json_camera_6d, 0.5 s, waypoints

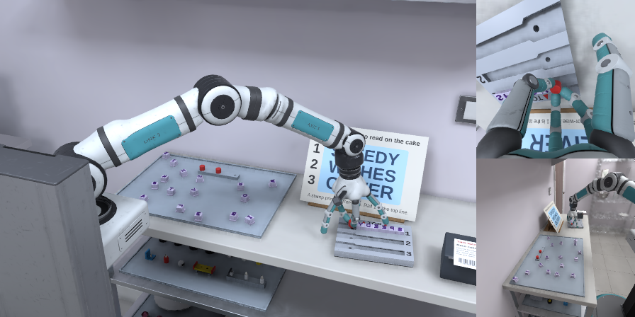R 333 179 1446, 14 90 42, -6 -42 91, 15, tips 0 -15 146, 89 -29 145, 9 12 146, -9 12 146, -89 -29 145. Base. Camera 860, -2 -89 -45
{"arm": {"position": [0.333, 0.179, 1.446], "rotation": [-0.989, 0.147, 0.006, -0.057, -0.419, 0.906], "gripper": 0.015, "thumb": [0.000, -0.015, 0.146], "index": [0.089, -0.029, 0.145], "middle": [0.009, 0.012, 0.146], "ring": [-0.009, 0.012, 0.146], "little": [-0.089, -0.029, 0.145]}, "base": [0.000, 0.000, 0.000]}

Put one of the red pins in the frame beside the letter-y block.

{"arm": {"position": [0.333, 0.184, 1.450], "rotation": [-0.989, 0.147, 0.005, -0.057, -0.419, 0.906], "gripper": 0.000, "thumb": [0.000, -0.004, 0.140], "index": [0.090, -0.030, 0.145], "middle": [0.003, 0.004, 0.140], "ring": [-0.002, 0.004, 0.141], "little": [-0.090, -0.029, 0.145]}, "base": [0.000, 0.000, 0.000]}
